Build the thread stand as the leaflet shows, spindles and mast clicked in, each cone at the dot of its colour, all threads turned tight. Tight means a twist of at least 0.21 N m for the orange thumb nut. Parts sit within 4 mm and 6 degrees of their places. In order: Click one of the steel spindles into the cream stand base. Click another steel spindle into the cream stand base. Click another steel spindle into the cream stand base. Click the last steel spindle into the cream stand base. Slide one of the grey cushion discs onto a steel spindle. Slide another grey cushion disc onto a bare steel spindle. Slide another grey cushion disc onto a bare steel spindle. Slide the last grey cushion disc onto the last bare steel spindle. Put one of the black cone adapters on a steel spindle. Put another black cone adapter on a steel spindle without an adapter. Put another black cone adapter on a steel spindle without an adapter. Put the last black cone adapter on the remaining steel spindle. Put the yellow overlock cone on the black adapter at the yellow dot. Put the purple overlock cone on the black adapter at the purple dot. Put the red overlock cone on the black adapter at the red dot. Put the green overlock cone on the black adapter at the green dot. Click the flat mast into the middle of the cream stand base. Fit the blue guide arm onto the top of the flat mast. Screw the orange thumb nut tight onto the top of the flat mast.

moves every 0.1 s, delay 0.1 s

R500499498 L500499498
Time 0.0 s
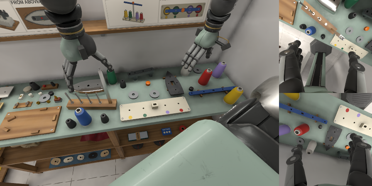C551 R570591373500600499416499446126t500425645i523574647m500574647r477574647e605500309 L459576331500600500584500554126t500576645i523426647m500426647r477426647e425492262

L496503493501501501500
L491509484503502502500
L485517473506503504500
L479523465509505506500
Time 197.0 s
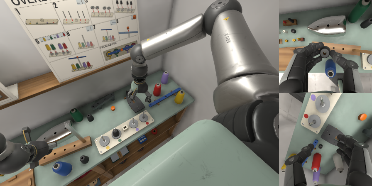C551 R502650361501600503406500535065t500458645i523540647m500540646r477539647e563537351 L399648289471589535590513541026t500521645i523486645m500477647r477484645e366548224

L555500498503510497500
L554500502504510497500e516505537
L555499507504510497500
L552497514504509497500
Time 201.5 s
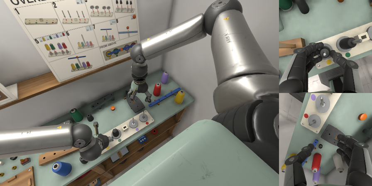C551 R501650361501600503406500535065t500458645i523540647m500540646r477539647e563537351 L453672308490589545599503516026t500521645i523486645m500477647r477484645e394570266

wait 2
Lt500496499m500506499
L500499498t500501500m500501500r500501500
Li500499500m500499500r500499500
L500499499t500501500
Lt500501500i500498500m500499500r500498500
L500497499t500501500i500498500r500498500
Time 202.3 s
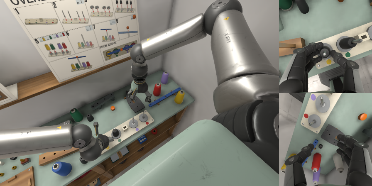C551 R501650361501600503406500535065t500458645i523540647m500540646r477539647e563537351 L453672308490589545599503516029t500522645i523485645m500475647r477484646e394570266

L500489499t500505499i500494500m500495499r500494500
L499479498t500508500i500489501m500494500r500490501
L498471496t500506500i500490501m500496500
L496465493499499500500i500493501m500499500r500494501
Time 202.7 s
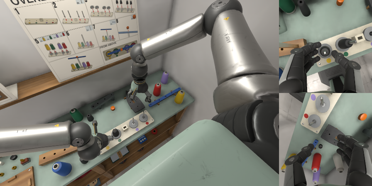C551 R501650361501600503406500535065t500458645i523540647m500540646r477539647e563537351 L453666307490589545599503515039t500527645i523478646m500470647r477477646e393568266

L489463484497498499500m500501499
L481464475496497499500i500498500m500502499
L471468472496497498500r500499500
L463473472495497498500i500499500m500501500
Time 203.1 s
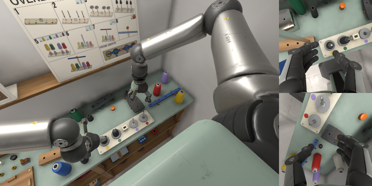C551 R501650361500600503406500535065t500458645i523540647m500540646r477539647e562537351 L445649298491591541598502519040t500529645i523473646m500471646r477473647e384554260

L456479475494497498500
L453484480494497498500e465483443
L451488484494496497500e470486440
L451491486495496497500
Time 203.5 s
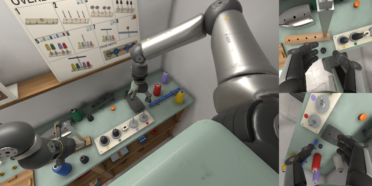C551 R502650361501600503406500535065t500458645i523540647m500540646r477539647e563537351 L428643290492594533597500523039t500529645i523472646m500472646r477472647e373548242

L448493488495496498500
L447496490496496499500
L449500492497496499500
L448503493498496500500
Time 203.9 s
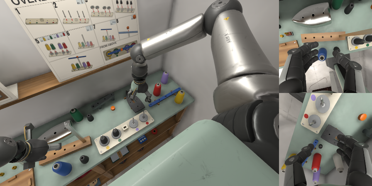C551 R502650361501600503406500535065t500458645i523540647m500540646r477539647e563537351 L405641286493596527596499529039t500529645i523472646m500472646r477472647e364545217

L448505494500496501500
L449507494500496501500e499503473
L449508495501496501500e500502478
L448509495502496501500
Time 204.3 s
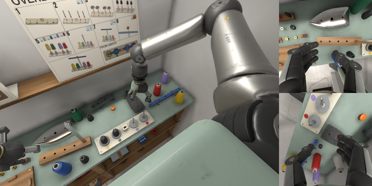C551 R502650361501600503406500535065t500458645i523540647m500540646r477539647e563537351 L382643283491596525594500534039t500529645i523472646m500472646r477472647e363547202

L449510495502497501500
L448511494502497501500
L450510494502497501500
L450508493501497501500
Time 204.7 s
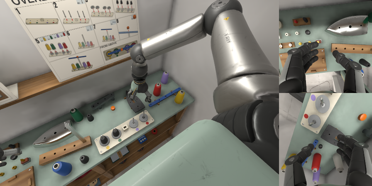C551 R502650361501600503406500535065t500458645i523540647m500540646r477539647e563537351 L359648281489596527592499539039t500529645i523472646m500472646r477472647e364549194

L458504494501498501500
L467502494500498501500
L480499496
L491498498
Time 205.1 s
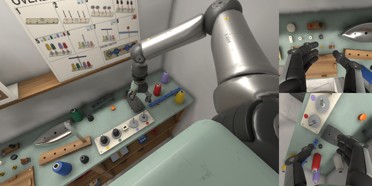C551 R502650361501600503406500535065t500458645i523540647m500540646r477539647e563537351 L342650279488595527591500541039t500529645i523472646m500472646r477472647e364551192

hold
L501499499
hold
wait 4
L502498500
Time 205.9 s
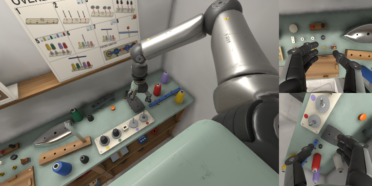C551 R502650361501600503406500535065t500458645i523540647m500540646r477539647e563537351 L341650279487595527591500541039t500529645i523472646m500472646r477472647e364551192

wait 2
L501499500
hold
R500500498t500502500i500498500m500498500r500498500
R493501489t500505500i500495500m500495500r500495500e495509502
